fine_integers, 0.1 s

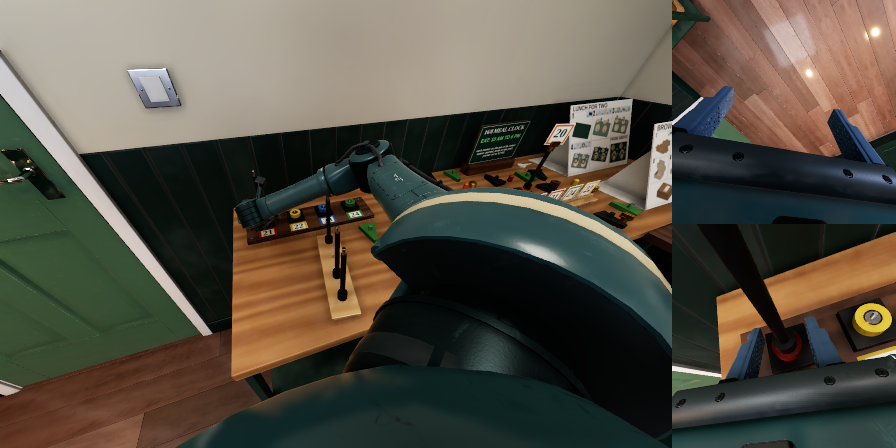R 622 -398 55, 61 -53 -59, -66 -75 -1, 48. L 291 439 221, 0 0 -100, -12 99 0, 110. Base. Head -53 40. Camera 80 -68 503, 46 -61 -64, -80 -60 0
62217,-39757,5475,23846,-9065,12259,4795,29128,43853,22055,-1864,31317,55,11000,0,0,0,-9243,6991

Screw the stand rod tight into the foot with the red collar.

62187,-39713,5428,23849,-9072,12245,895,29130,43852,22055,-1865,31318,55,11000,2,1,0,-9239,6991
